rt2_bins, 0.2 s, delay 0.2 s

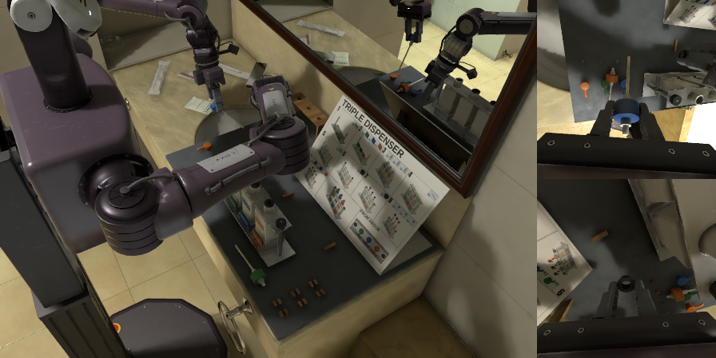R 522 107 138, 9 19 -98, -93 38 -1, 24. L 446 289 235, 0 -30 -95, -5 -95 30, 35. Base. Camera 31 -716 1080, 35 58 -73, 87 -50 1

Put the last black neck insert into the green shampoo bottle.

0 101 120 154 130 128 152 254 128 128 128 128 128 128 255 128 128 128
